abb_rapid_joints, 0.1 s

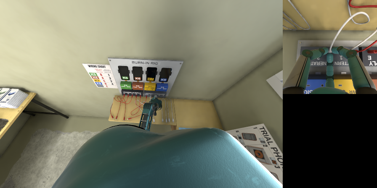R joints 44 1 97 -31 -63 -49, 406 -355 106, 69 -45 -57, 71 57 41, 8, tips 0 -14 152, 13 7 152, -7 4 147. Torso joints 774. Base. Head -30 57. Camera 90 -34 855, 47 -27 -84, -49 -87 0
MoveAbsJ [44.2,0.8,96.7,-31.0,-63.5,-48.9], vmax, fine, tool0;
g_MoveTo 7.8;
Set_thumb [0.0,-13.7,151.7];
Set_index [12.5,7.2,151.9];
Set_middle [-7.3,4.2,147.4];
Set_torso [773.6];
Set_base [0.0,0.0,0.0];
Set_head [-29.6,57.3];

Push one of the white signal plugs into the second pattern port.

MoveAbsJ [44.7,-1.2,96.2,-32.0,-57.2,-45.0], vmax, fine, tool0;
g_MoveTo 0.0;
Set_thumb [0.0,-7.3,149.4];
Set_index [5.0,2.7,147.9];
Set_middle [-9.6,5.5,148.8];
Set_base [0.1,0.0,0.0];
